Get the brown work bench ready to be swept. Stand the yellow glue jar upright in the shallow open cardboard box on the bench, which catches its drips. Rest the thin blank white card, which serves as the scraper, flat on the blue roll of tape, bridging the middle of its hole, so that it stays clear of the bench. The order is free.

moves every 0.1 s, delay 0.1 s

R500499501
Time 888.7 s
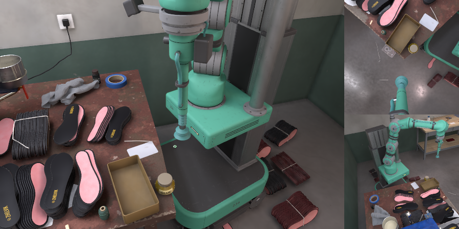C539 R506588340503600495536504593040e528513437

R499503503499500500500
R498509507
R496518513497500501500
R495527519494500502500
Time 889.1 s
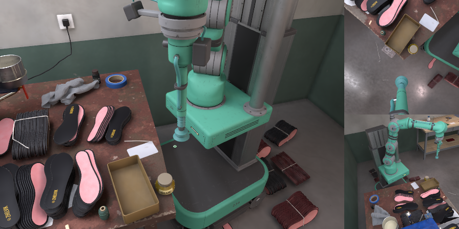C539 R505592342502600493536506593040e529512441

R494534524492501504500
R493538525490501505500
R493539526490500505500
R493540527490500505500
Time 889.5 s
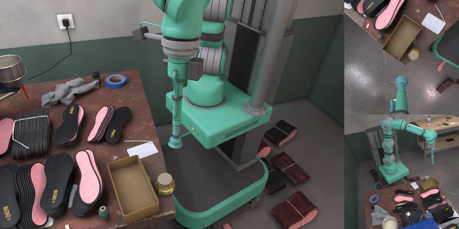C539 R503609353496598479535521591040e533509457

R493540526493500505500
R493539525495500504500
R493536523498500503500
R493531520501500501500
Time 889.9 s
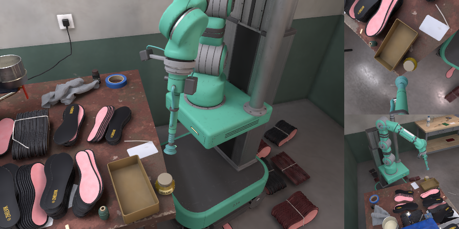C539 R500626364491595471534530589040e535508466

R495523515503500500500
R497515510
R499508506
R499502502501500501500
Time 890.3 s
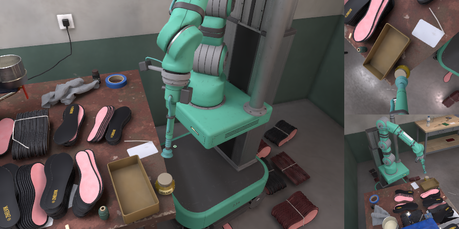C539 R498634368491596474534528590040e535509464

hold
R500499500
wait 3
R499498500
hold
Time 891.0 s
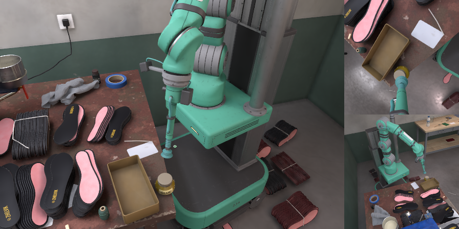C539 R498634368490596475534527590040e535509464

hold
R500500500
R499504497502500499500
R498509492504500498500
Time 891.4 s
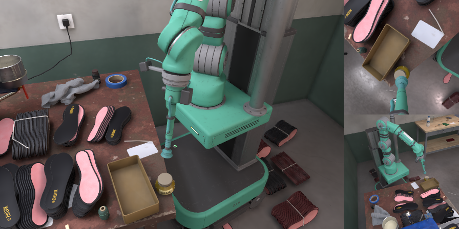C539 R498634368491597476534526590040e534509462

R497515489508500496500
R497519489511500495500
R497523490513500495500
R499524493512500495500
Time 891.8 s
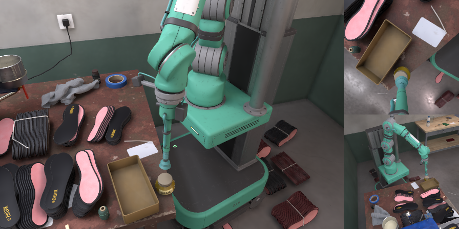C539 R497642363497600491535509593040e527512444

R499522497508500497500
R499518500504500499460
R500513500502500499500
R500509500
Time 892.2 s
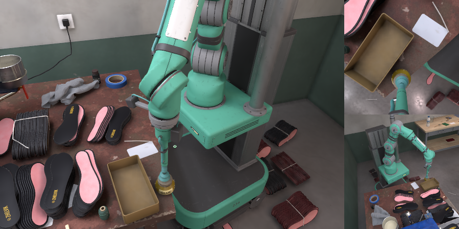C539 R497651362500600500535499594040e523515433

R500504501
hold
R500501501
hold
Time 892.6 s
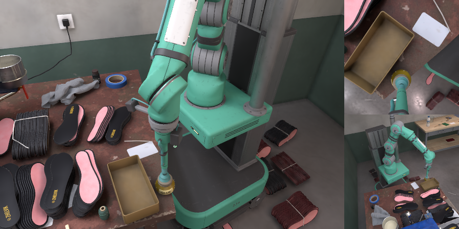C539 R497652362500600500535500594000e523516432

R500500500
R500495500
R500488500
R500476499
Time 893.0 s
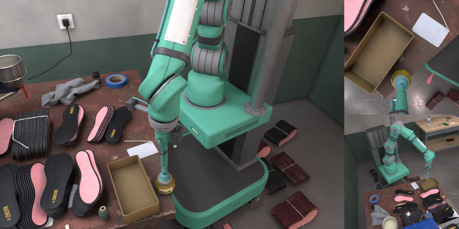C539 R497650362500600500535500594000e523515434

R499468499
R496467499
R490471498
R477479496
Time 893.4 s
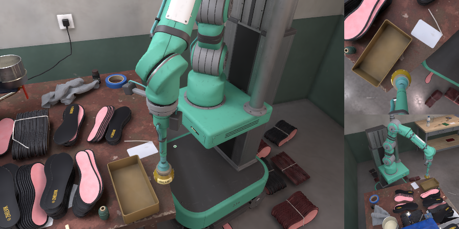C539 R495637362500600500535500594000e525513440

R466488495
R460497494
R460502494
R468504495
